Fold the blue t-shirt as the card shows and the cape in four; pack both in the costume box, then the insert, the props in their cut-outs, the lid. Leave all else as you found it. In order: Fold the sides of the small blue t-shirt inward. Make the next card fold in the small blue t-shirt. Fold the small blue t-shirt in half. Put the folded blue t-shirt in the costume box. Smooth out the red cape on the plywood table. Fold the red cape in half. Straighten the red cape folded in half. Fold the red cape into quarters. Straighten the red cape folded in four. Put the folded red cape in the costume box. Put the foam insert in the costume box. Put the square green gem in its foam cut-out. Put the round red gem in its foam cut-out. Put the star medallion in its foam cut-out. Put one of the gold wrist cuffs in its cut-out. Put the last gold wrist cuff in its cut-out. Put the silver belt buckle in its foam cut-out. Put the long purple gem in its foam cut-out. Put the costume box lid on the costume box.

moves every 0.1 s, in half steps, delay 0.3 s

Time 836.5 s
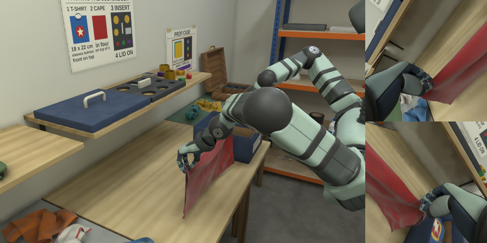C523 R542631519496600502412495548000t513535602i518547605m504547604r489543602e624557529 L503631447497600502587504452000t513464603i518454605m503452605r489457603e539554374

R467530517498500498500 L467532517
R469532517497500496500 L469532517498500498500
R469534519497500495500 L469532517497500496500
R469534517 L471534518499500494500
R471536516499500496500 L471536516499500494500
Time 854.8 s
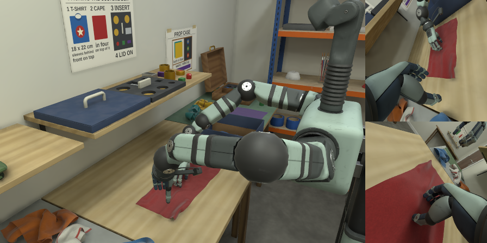C523 R499675496500600500452500412044t513512604i518568606m503569605r489566602e567589530 L486641429500600500528500404055t513495605i518427605m503427605r490427602e534567356

Rt500497501i500497500r500493500
R505506503t499496502i500499501m500498501r500495500
R505508503t499495502i500500501r500497500
Rt499496502r500498500
Rt500497501r500498500
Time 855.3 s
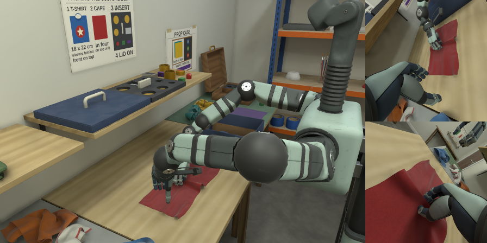C523 R499676495500600500452500412015t514530601i518557604m503559604r489558602e567589530 L486641429500600500528500404055t513495605i518427605m503427605r490427602e534567356

Rt500497501
Rt500496501i500501501r500501500
Ri500499501m500498501r500502500
Rt500503500i500499500m500499500r500499500
Rt501511497i500494498m500497499
Rt501517495i500492498m500496499r500497500
R507508503t501515495i499492498m500496499
Ri499493498
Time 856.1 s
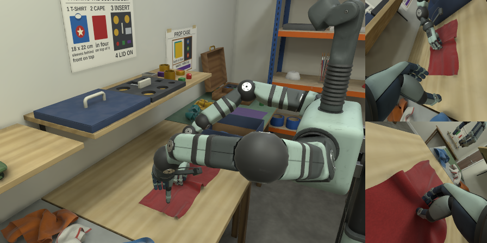C523 R499675495500600500452500412017t513526604i518556605m503556605r489554602e567589530 L486641429500600500528500404055t513495605i518427605m503427605r490427602e534567356

Rt501509496i500493498m500497499r500498500
R504508501t502508497
Rt502508497i500492498
Rt502508497m500497500r500499500
Rr500499500
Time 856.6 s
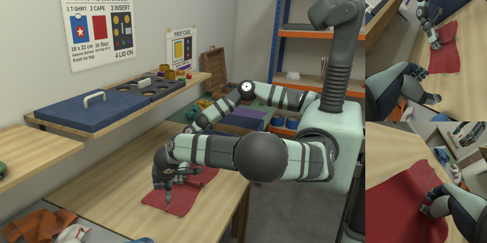C523 R499676496500600500452500412003t512537601i518552604m503552604r489551602e567589530 L486641429500600500528500404055t513495605i518427605m503427605r490426602e534567356

Rt503509497i499492498
Rr500498500
Rt503510496m500497499
R507510503i500491497r500498500
hold
Rt503510496
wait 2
Rt503510496m501497499
R506508501
R506504501
R506502501
R506498501
R506492501502502500500
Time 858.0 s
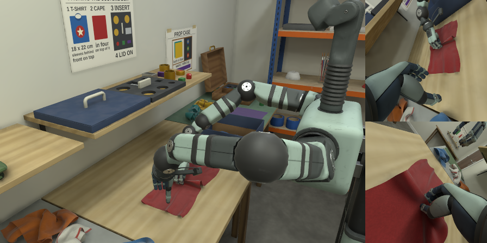C523 R499676496500600500452500412000t511538601i518550604m504550604r489547602e567589530 L486641429500600500528500404055t513495605i518427605m503427605r490427602e534567356

R504484501t503510496r500499500
R502478502
R502474500m500497499
R502468500i499492498
R504464499m500496499
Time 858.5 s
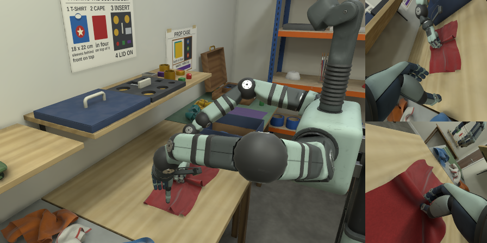C523 R499673496501600501451501413000t512539601i518549604m504550604r489547602e568586531 L486641429500600500528500404055t513495605i518427605m503427605r490426602e534567356

R504462499
R504458501t503511495i499492497r500499500
R504456501m500496499
R504456499i499492497
R504456499r500499500
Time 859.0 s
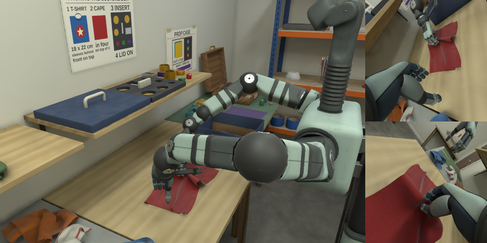C523 R499663496500600501451501413000t511538602i518548604m504549604r489546602e570579531 L486641429500600500528500404055t513495605i518427605m503427605r490426602e534567356

R506454499t503512495i499491497
R506454499
R504454499500500498500
R506454499m500496498r500499500
R506454499
